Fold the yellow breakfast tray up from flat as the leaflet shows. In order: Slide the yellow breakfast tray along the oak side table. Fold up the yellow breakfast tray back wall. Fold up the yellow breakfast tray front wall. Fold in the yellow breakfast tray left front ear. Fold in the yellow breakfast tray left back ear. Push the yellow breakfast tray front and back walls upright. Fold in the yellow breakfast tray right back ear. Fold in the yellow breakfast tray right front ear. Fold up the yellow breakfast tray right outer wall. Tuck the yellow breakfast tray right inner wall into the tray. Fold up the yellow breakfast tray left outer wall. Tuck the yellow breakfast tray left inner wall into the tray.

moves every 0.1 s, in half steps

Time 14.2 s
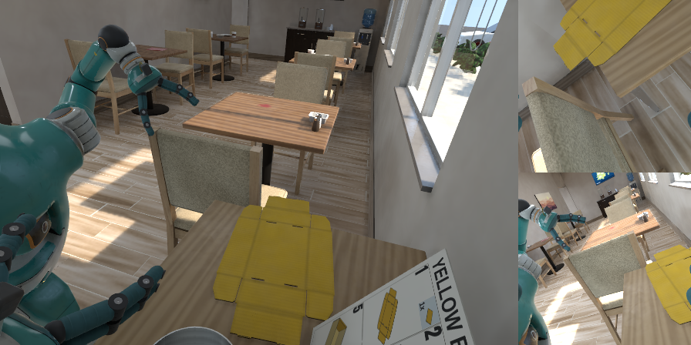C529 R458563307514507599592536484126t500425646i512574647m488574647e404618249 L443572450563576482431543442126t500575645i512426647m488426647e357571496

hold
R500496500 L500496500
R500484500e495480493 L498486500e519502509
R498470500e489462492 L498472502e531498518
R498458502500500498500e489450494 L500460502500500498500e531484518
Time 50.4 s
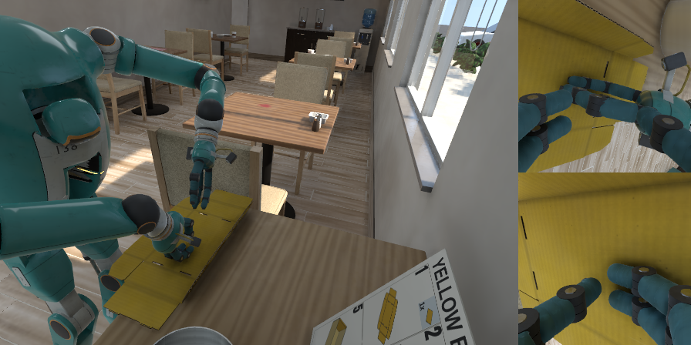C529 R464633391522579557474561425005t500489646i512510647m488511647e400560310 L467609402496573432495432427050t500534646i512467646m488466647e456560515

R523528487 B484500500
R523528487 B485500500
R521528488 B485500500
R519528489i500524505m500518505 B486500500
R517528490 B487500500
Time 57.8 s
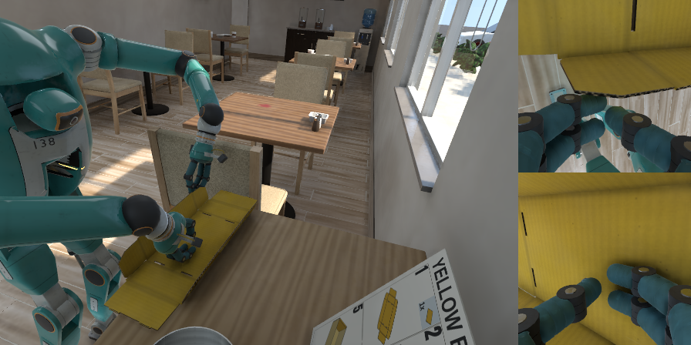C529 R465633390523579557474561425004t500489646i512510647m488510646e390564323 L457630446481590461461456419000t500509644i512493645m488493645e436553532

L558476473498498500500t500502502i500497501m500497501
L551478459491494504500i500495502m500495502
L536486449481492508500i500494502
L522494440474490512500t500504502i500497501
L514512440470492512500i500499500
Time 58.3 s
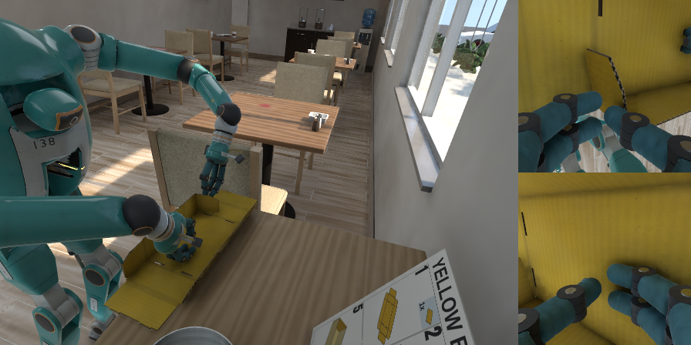C529 R465633390523579557474561425004t500489646i512510647m488510646e390564323 L468624435478583449468445423001t500508645i512490647m488491647e439557524

L510524443470498512500t500504501
L497522446471500510500t500504501
L481514449475500509500
L467512462487498505500
L462512477494498501500
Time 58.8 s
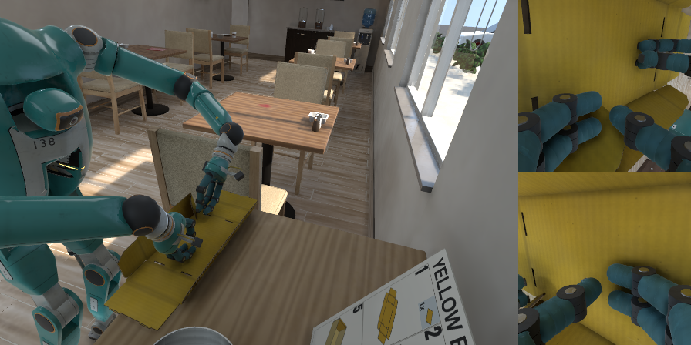C529 R465633390523579557474561425004t500489646i512510647m488510646e390564323 L465629420472567432475426438006t500513646i512490646m488490647e438570518

L473508489498500500500t500499500
Ri500514505
hold
hold
Lt500499500
L502504500
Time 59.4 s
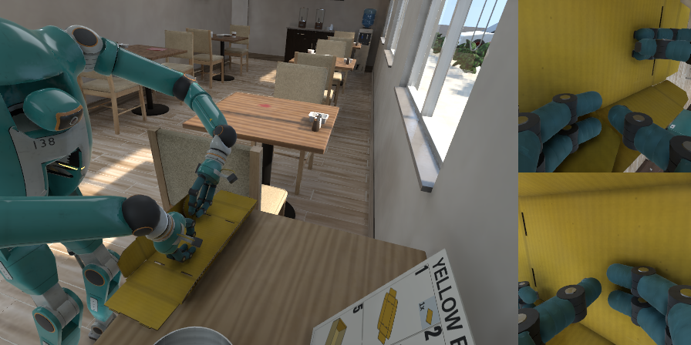C529 R465633390523579557474561425004t500489646i512510647m488510646e390564323 L461629419472567431475426438005t500512646i512490646m488490647e437571519

L502506502
Rm500515505 L502506502
Ri500514504 Lm500499500
hold
hold
L538500504502500500500
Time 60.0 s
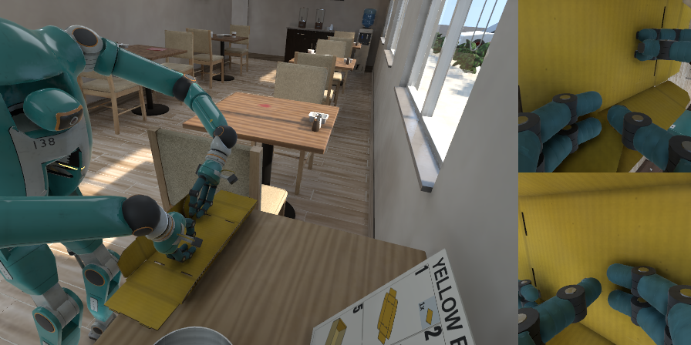C529 R465633390523579557474561425004t500489646i512510647m488510647e390564323 L462630419472567431475426438004t500511646i512490646m488490646e437571519

L572498513508500498500
L575486527517500494500
L563472538526500488500
L561464538527498484500
Rm500515504 L563460528523494481500
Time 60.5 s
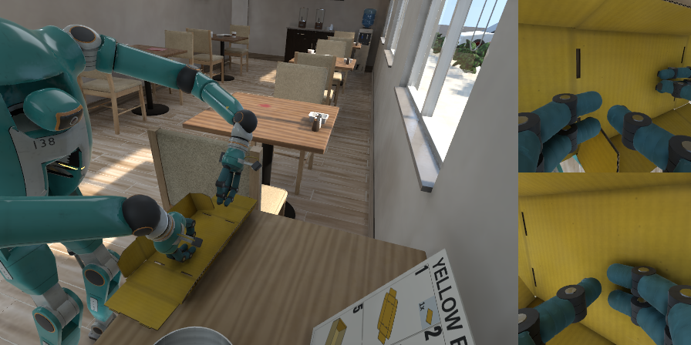C529 R465633390523579557474561425004t500489646i512510647m488510647e390564323 L482624428480581445469441425004t500511646i512490646m488490647e442562513

L572456513513490477500
L580452500504486472500
L584456490500486473500
L585466486500490480500
L581482479499496488500
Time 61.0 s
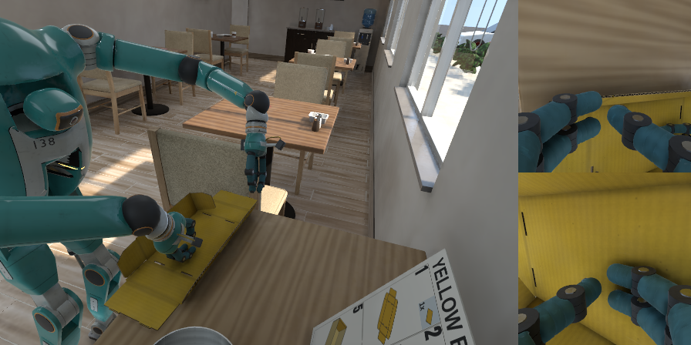C529 R465633390523579557474561425004t500489646i512510647m488510647e390564323 L504612426504585447465451420004t500511646i512490646m488490647e446553508

L578496471
L562522473
L535564482
L511584496502498500500
L495568505
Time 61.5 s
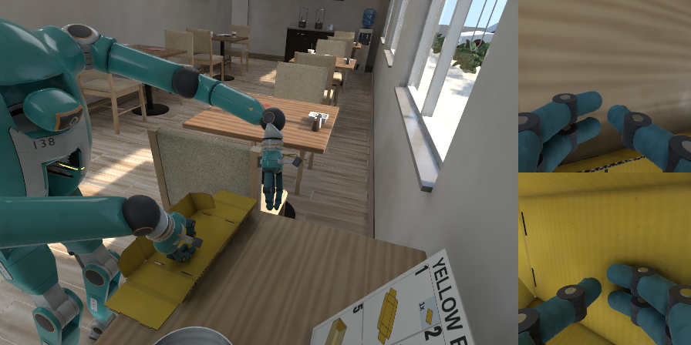C529 R465633390523579557474561425004t500489646i512510647m488510646e390564323 L515623422504585447465452420004t500511646i512490646m488490647e447558486

L485546507
Rm500516505 L482538510
L476528513502498500500
L466504524504494499500
L455484530506494499500e495474591
